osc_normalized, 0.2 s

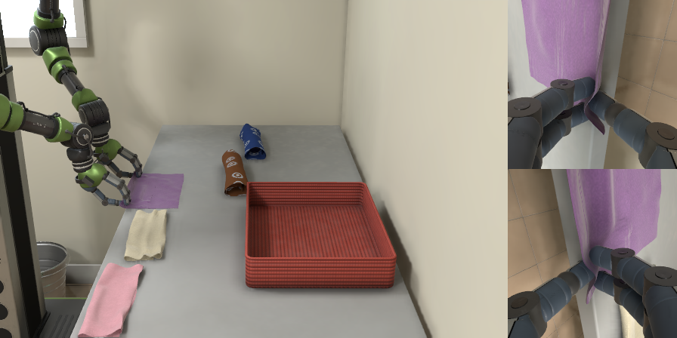R 297 -112 813, 75 -1 -67, 67 -2 75, 0, tips 0 -6 147, 12 6 148, -12 7 147. L 297 101 813, 74 -2 -67, -67 1 -74, 0, tips 0 5 146, 12 -6 148, -12 -6 147. Base. Camera 671 -1801 1587, 0 93 -37, 100 0 0

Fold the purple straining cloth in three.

[-0.007, -0.002, 0.005, -0.006, 0.006, 0.000, 1.00, 0.000, -0.005, 0.002, 0.000, 0.008, 0.004, 0.000, 0.008, 0.003, -0.005, 0.001, 0.006, -0.001, 0.005, 0.000, 1.00, 0.000, -0.020, -0.017, 0.000, 0.013, -0.010, 0.000, 0.015, -0.011, 0.000, 0.000, 0.000]
